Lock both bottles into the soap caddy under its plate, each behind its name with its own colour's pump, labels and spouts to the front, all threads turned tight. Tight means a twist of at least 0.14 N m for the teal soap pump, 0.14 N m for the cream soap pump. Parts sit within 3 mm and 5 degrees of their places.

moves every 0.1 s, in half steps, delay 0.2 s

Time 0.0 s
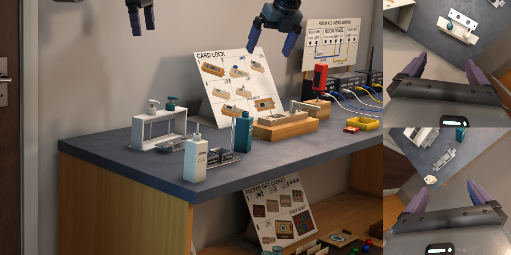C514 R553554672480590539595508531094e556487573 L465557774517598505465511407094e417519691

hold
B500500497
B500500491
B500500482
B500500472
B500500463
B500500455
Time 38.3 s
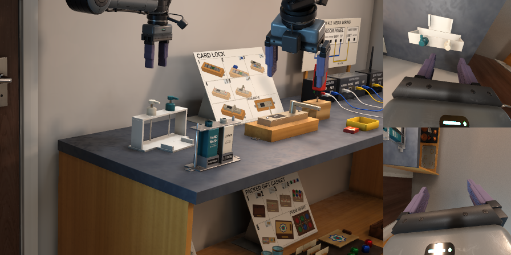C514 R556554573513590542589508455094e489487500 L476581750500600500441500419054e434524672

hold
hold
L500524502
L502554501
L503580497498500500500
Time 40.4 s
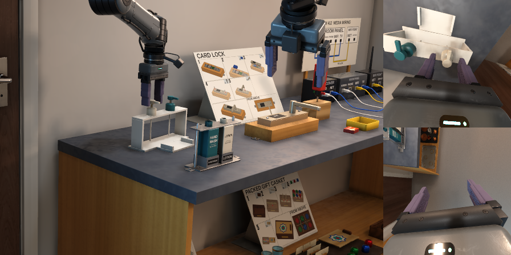C514 R556554573513590542589508455094e489487500 L475615751500600499443499418054e450524672

L500518500502500500460
L500508500500500500460
L500504500500500500460
L500502500500500500466
L500500500
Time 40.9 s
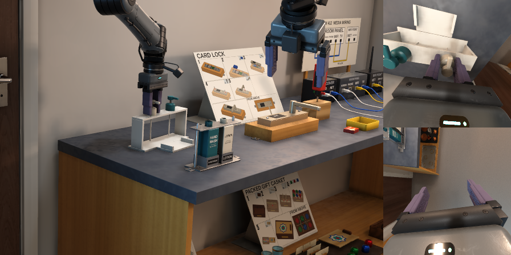C514 R556554573513590542589508455094e489487500 L475619750500600500443500418031e451524674

hold
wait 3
L500474500
L500446500
L500420500
L500402498
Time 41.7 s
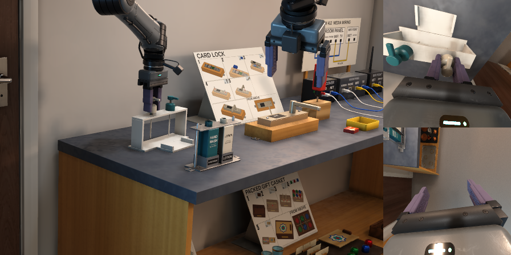C514 R556554573513590542589508455094e489487500 L475613751500600500443500418031e449524672

L507400496
L518410489
L545432476498504500500
L572454459498506500500
L590472448500506498500
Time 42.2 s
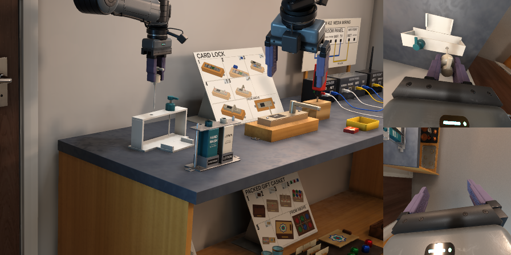C514 R556554573513590542589508455094e489487500 L480589748500600500442500419031e437524671

L593486445500506498500
L595494445500506500500
L594498447500506500500
L594498447498506499500
L596498447498506499500
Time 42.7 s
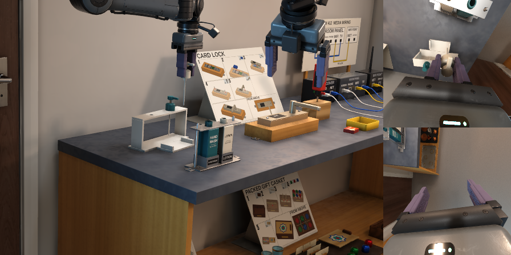C514 R556554573513590542589508455094e489487500 L508585732500600500437500423031e437524679

L592500450500506500500
L581502454500506500500
L561504466
L540508477500502498500
L518508489
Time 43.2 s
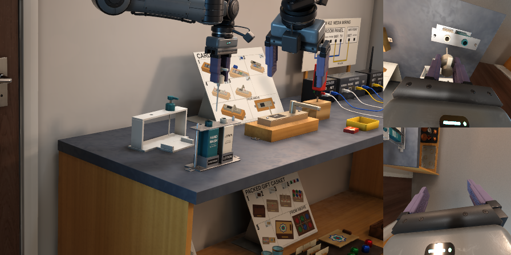C514 R556554573513590542589508455094e489487500 L529585720500600500433500426031e450524684

L507506494
hold
hold
hold
L501520498
L501540496500500502500e507500486
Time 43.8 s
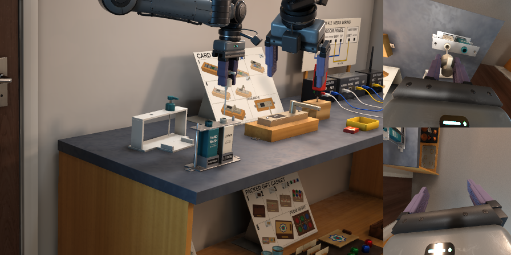C514 R556554573513590542589508455094e489487500 L531586719500600500433500426031e452524683

L501554496
L500560502
L502562500
L500560500
L498548500
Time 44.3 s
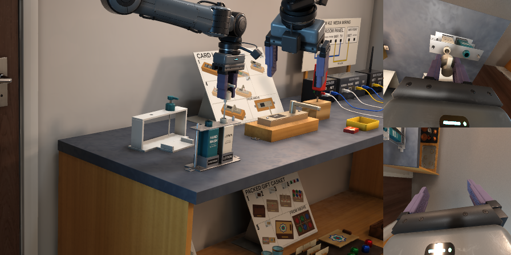C514 R556554573513590542589508455094e489487500 L532601718499600500433499426031e457523678

L500534500
L500520500
L500510500
hold
hold
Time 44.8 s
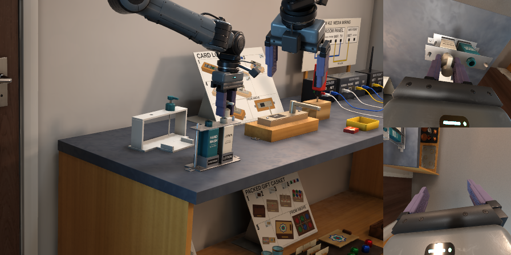C514 R556554573513590542589508455094e489487500 L531610718499600500433500426031e460523676

hold
hold
L500502500502500500500
L500504500
L498508500
L500510502
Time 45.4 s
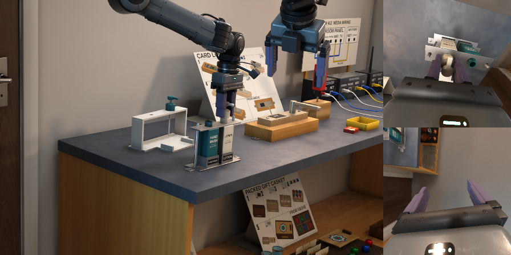C514 R556554573513590542589508455094e489487500 L531611718500600501433500426031e460523676

L500510500
L500508500
L500506500
L500504500
hold
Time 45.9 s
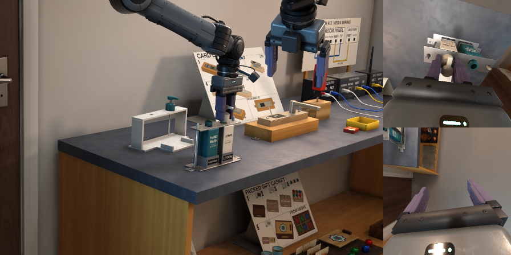C514 R556554573513590542589508455094e489487500 L531613719499600500433500426031e461522676

hold
L500502500500526500500
L500502500500556500500
L500502500500582500500
L498502500500602500500
L498502500500610498500e469504539
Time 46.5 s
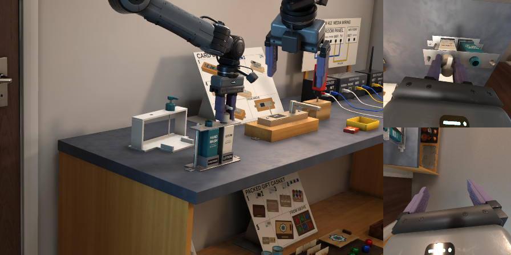C514 R556554573513590542589508455094e489487500 L531613718499600500415500448031e458523680

L498502500500612498500
L498502500502612500500
L500502500502614500500
L499502502500612500500
L499502502500610500500
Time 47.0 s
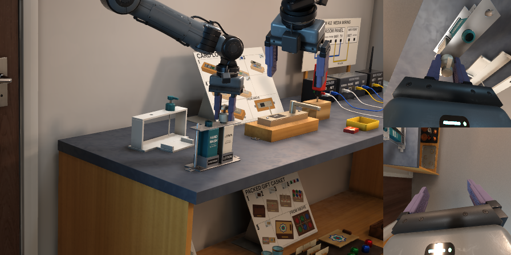C514 R556554573513590542589508455094e489487500 L531613718500600501412500548031e452523691

L500502502500612500500
L500502502500612500500
L500502502500612500500
L500502502500612500500
L500502502500612500500
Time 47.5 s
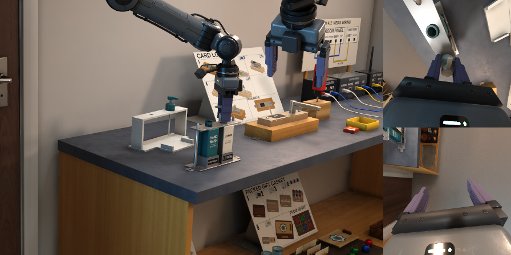C514 R556554573513590542589508455094e489487500 L531613719501600500510500599031e453520704

L500500502500612500500
L500500502500612500500
L502500501500610500500
L502500501500610500500
L502500501500612500500
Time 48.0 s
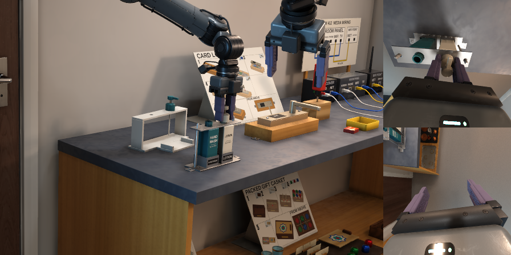C514 R556554573513590542589508455094e489487500 L531613719500600499587500549031e459513719

L502500501500612500500
L502500501500612500500
L502500500502610500500
L502500500501610498500
L502500500500612500500e519480516
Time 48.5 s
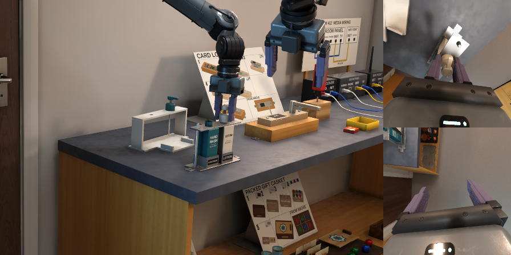C514 R556554573513590542589508455094e489487500 L531613719499600499579500438031e467506728

L502500500500610500500
L502500500500610500500
L500500500500610500500
L500500500500610498500
L500500500500608498500
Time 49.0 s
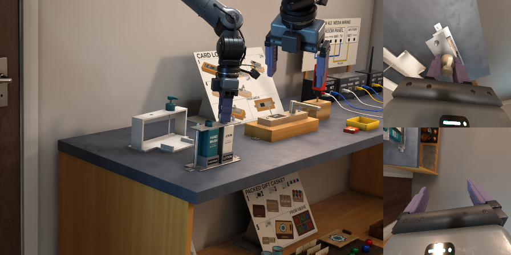C514 R556554573513590542589508455094e489487500 L531613719499600500494500400031e473499732

L502500500500590500500
L502498500500566500500
L500498500500536500500
hold
hold
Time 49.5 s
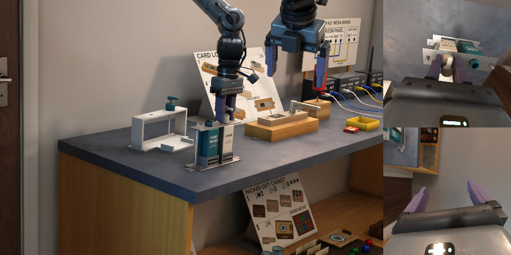C514 R556554573513590542589508455094e489487500 L531613719499600501423500436031e477495735

L502498500500500500513
hold
hold
hold
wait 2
L498500500500500500514
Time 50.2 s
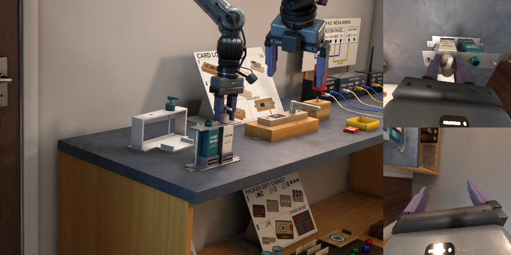C514 R556554573513590542589508455094e489487500 L531613718499600501422500438044e477495735

L498488500
L500476500500494500510
L500478502500474500500
L500488500500450500500
L500496498500422500500
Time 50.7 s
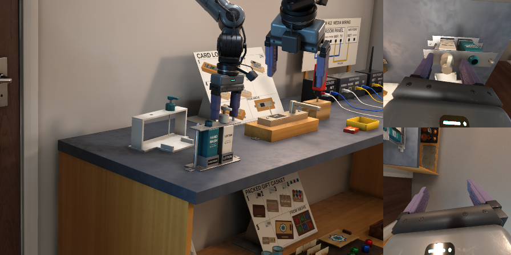C514 R556554573513590542589508455094e489487500 L532610719499600501425500434068e476494737

L500500500500402500500e479524489
L500500502500394500500
L498500500500392500500
L500500502500392500500
L500502500500392500500
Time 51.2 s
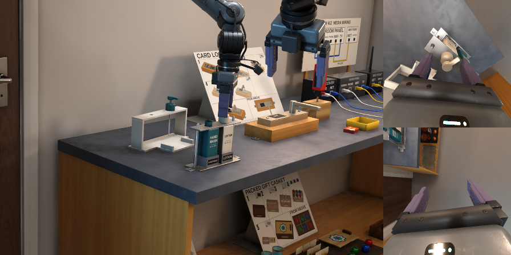C514 R556554573513590542589508455094e489487500 L531609719499600500499500400068e471499735

L500500500500392500500
L500500500500392500500
L500500502500394500500e477526475
L500502500500394500500
L498502500500392502500
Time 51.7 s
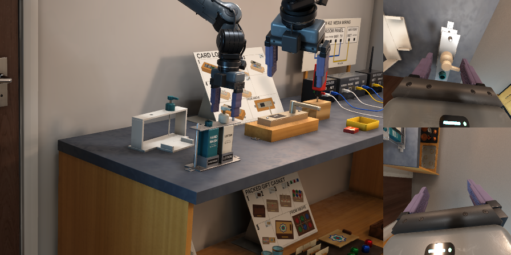C514 R556554573513590542589508455094e489487500 L532609719500600499591500458068e465505730

L499500502500392502500
L500500500502392500500
L500500498502394500500e471530460
L498500499500394500500
L498500500500392500500
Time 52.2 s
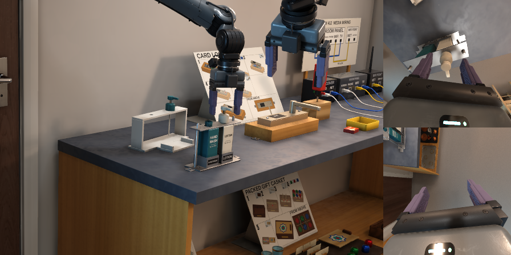C514 R556554573513590542589508455094e489487501 L531609719500600499582500557068e458513720

L500500500502392500500
L500500498500394500500
L500502498500394500500
L502500500502394500500
L500500498502394500500
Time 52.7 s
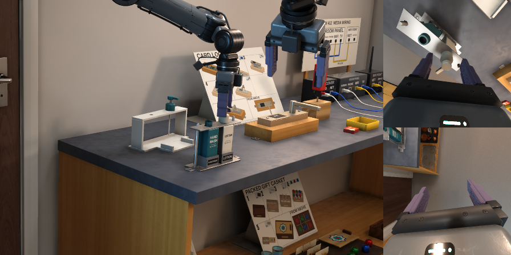C514 R556554573513590542589508455094e489487500 L531609719501600500492501600068e453520706

L500500498500394500500
L502500500500394500500
L502500500502394500500
L500500500502394500500
L502500500502394500488
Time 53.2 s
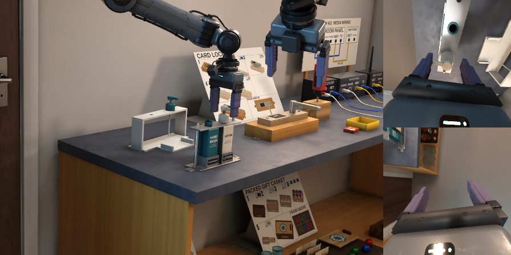C514 R556554573513590542589508455094e489487500 L531609719500600500410500543068e451523692

L504500499502394500500
L502500500502398500500
L502500500500414500500
L502502500500436500496
L500510500502466501500
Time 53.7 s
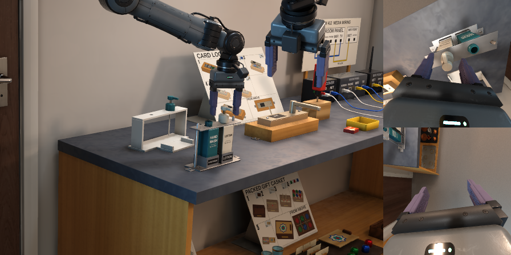C514 R556554573513590542589508455094e489487500 L531609718500600500414500450056e454524682

L500518500
L500518502
L500514502500502498460
L500510500500502500460
L500504498500500500463
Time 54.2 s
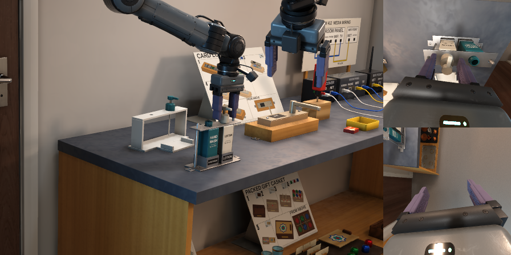C514 R556554573513590542589508455094e489487500 L531612719499600501422500437045e457523681

hold
hold
hold
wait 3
L500502500500526500500e491502515
L500502500500556500500
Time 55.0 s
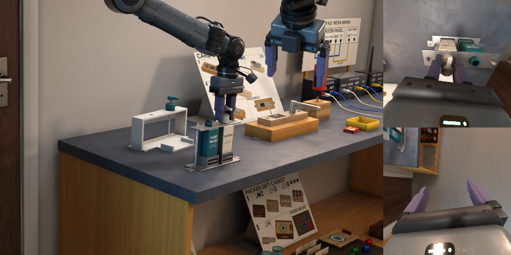C514 R556554573513590542589508455094e489487500 L531613718500600501421500439031e457523681

L500502500500582500500
L500502500500600500500
L500502500500608500500
L500502500500608500500
L499502502500608500500
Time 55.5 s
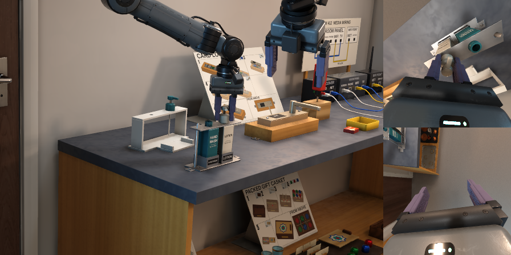C514 R556554573513590542589508455094e489487500 L531613718500600501401500510031e453523689

L499502502500610500500e500490556
L500502502500610500500
L500502502500610500500
L500502502500610500500
L500502502500610500500
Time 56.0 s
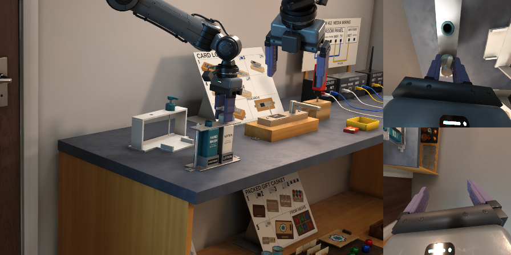C514 R556554573513590542589508455094e489487500 L531613719501600500458500591031e453521703

L500502502500610500500
L500500502500610500500
L500500502502610500500
L502500501502610500500
L503500503500608500500
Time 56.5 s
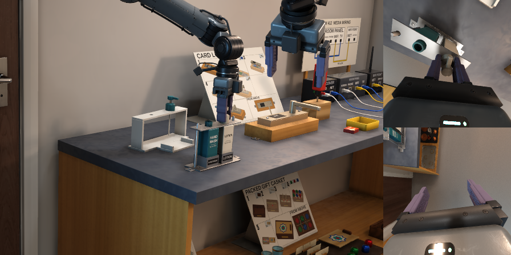C514 R556554573513590542589508455094e489487500 L531613719500600499566500575031e458514718

L503500503500608500500
L502500501501610498500
L502500501501610498500
L502500501500610500500
L504500501500610500500
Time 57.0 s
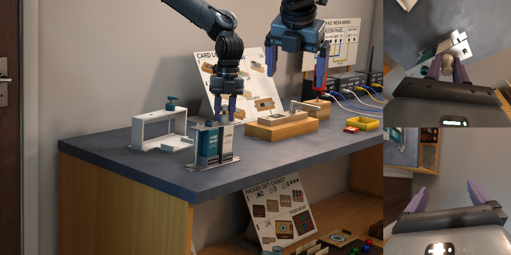C514 R556554573513590542589508455094e489487500 L531614719500600499600500492031e466507727

L502500500500608498500
L502500500500608498500
L502500500500610498500
L502500500500608500500
L502500500500608500500e517484508
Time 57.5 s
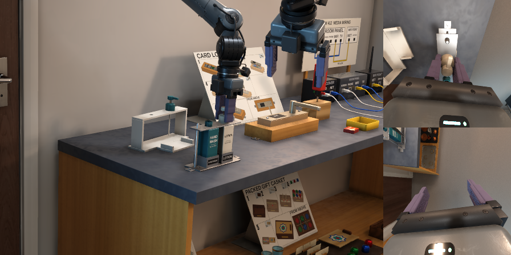C514 R556554573513590542589508455094e489487500 L531614719499600500543500410031e473500732

L502500500500608498500
L500500498500608498500
L500500500500604500500
L502500500500586500500
L502500500500566500500
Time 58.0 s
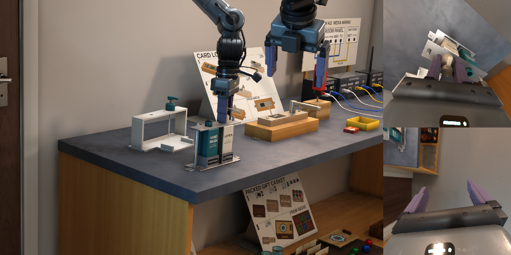C514 R556554573513590542589508455094e489487500 L531614719499600501445500417031e478495734

L502500500500546500500
L500500500500530500500
L499500502500516500500
hold
hold
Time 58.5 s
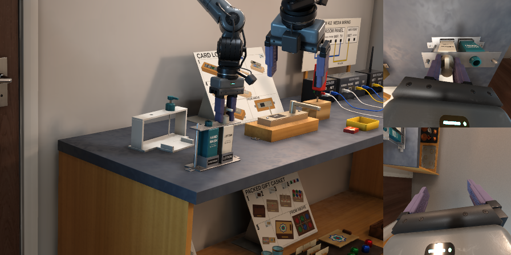C514 R556554573513590542589508455094e489487500 L531614718499600501417500444031e480493735

L500500502500502500517
hold
hold
hold
hold
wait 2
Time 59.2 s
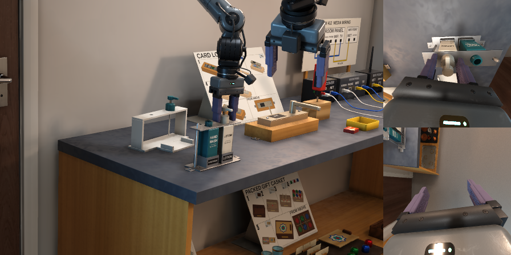C514 R556554573513590542589508455094e489487500 L531614719499600501417500444048e480493735

hold
L500470498
L500442500500498500500
L498428509500482500500
L490432509500462500500
L484452517500432500500
L480474526500404500508
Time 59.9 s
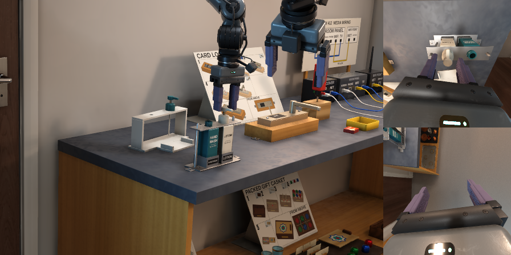C514 R556554573513590542589508455094e489487500 L531601719500600501423500437048e476486744

L477490531500392500500
L475498531500392500500
L477502531500390498500
L478504528500390498500
L476504529500390500500
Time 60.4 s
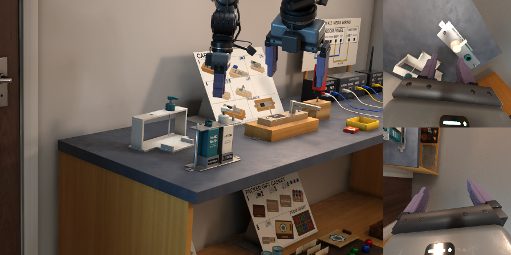C514 R556554573513590542589508455094e489487500 L524596727500600500516500401055e466485748

L475504531500392500500
L477504531502392500500
L476502529500390500500
L476502529500390500500
L477504531500392500500
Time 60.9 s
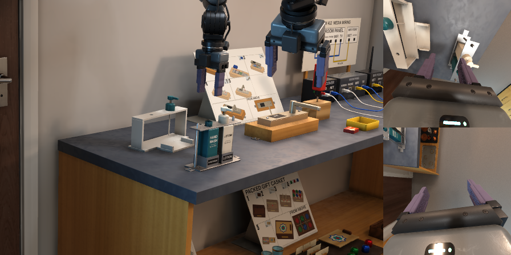C514 R556554573513590542589508455094e489487500 L518597736500600500594500465056e458486750

L477504531500392498500e465510499
L477504531502390500500
L474504529500390500500
L478504528500390498500
L475502531500390500500
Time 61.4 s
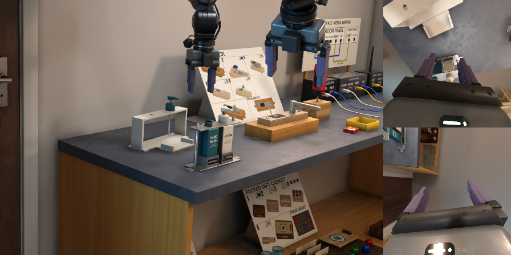C514 R556554573513590542589508455094e489487500 L511598744500600500576500564056e449488750

L477502531500392500500
L477504531500392500500
L476504529500390500500
L476504529500390500500
L476504529500392500500
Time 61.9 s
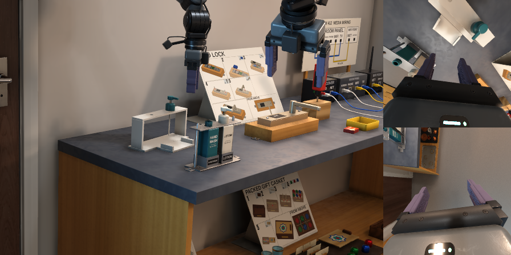C514 R556554573513590542589508455094e489487500 L504599753500600500481500598056e440491748

L477504531500392500500
L477502531502392500500
L476502529502392500500
L474504529500390500500
L477504531500390500500
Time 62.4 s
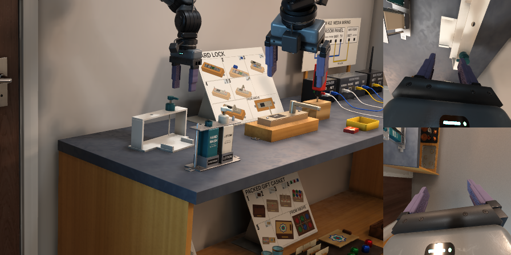C514 R556554573513590542589508455094e489486500 L499599760500600501409500542056e433497742

L477506531502392500500
L476508529502392500500e489536457
L478510528502398500500e500552436
L485514520502424500500e508550434
L490518509500454500500e512534449
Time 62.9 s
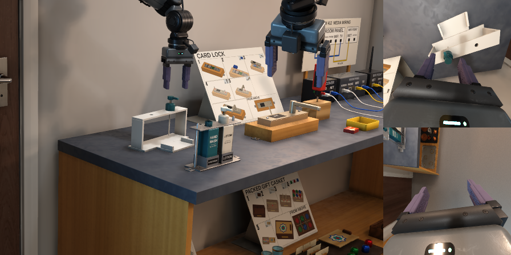C514 R556554573513590542589508455094e489487500 L492601769500600501418500442056e431508730

L496514507502476500500e509520469
L499508504502490500500e504512483
Le503508489
hold
hold
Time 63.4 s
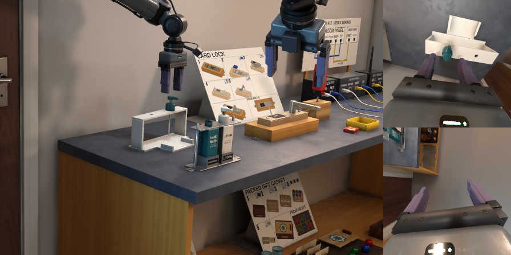C514 R556554573513590542589508455094e489487500 L489604771500600501442500418056e433513721

hold
L500520500500500500500e510506491
L500540500e517508487
L500548498e517504496
L500546502500500500500e518500506
